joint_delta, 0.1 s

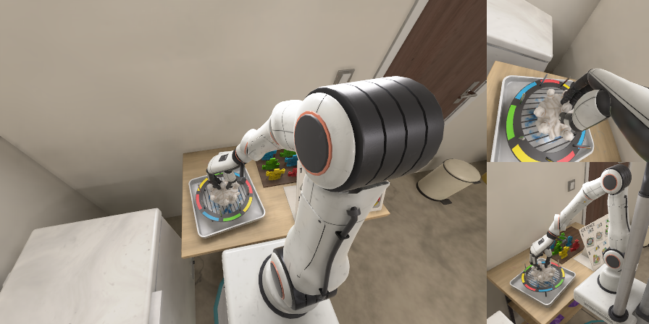R joints -4 5 136 49 41 -118, 453 150 951, -3 -2 -100, 46 89 -4, 17, tips 21 45 176, 34 84 178, 8 82 177, -14 60 80, -31 60 72. Torso joints 573. Base. Camera 16 143 1635, 62 -12 -77, -18 -98 0

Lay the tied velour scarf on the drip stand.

R499499501500501500503t500499500i500502500m500502500r499500500l501500500 B500500500
